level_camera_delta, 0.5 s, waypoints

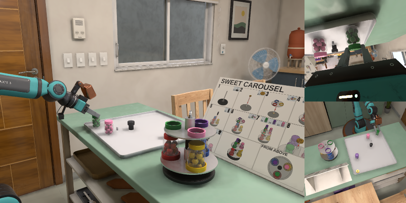R -275 330 1138, 65 60 47, -59 0 81, 34. Camera 400, 0 23 97, 100 0 0

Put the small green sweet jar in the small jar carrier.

R537430456500513500490
